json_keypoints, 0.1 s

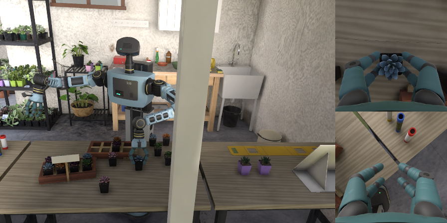R 531 -420 212, 36 -10 -93, -26 -97 1, 30, tips 19 -23 131, 19 23 131, -19 23 131, -19 -23 131. L 501 302 52, 28 14 -95, 46 -89 1, 42, tips 19 29 131, 19 -29 131, -19 -29 131, -19 29 131. Base. Camera 1606 856 886, -87 -31 -39, -36 93 5
{"right": {"points": [487.5, -407.8, 323.3, 537.1, -395.8, 211.9, 524.4, -443.9, 212.2], "thumb": [18.6, -23.1, 131.1], "index": [18.6, 22.7, 130.9], "middle": [-18.6, 22.7, 131.1], "ring": [-18.6, -22.8, 131.2]}, "left": {"points": [467.1, 285.1, 166.3, 514.8, 274.1, 52.4, 486.3, 329.0, 52.0], "thumb": [18.6, 28.9, 130.7], "index": [18.6, -29.2, 131.0], "middle": [-18.6, -28.8, 131.1], "ring": [-18.6, 28.8, 130.8]}, "base": [0.0, 0.0, 0.000]}

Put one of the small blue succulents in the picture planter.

{"right": {"points": [487.5, -407.8, 323.3, 537.0, -396.0, 211.9, 524.4, -443.8, 212.1], "thumb": [18.6, -23.2, 131.1], "index": [18.6, 22.8, 130.8], "middle": [-18.6, 21.9, 131.0], "ring": [-18.6, -22.1, 131.1]}, "left": {"points": [467.2, 284.6, 187.7, 511.5, 280.3, 73.8, 489.9, 321.9, 73.5], "thumb": [18.6, 19.6, 128.9], "index": [18.6, -14.2, 127.0], "middle": [-18.6, -13.7, 127.2], "ring": [-18.6, 14.5, 127.9]}, "base": [0.0, -0.1, 0.000]}
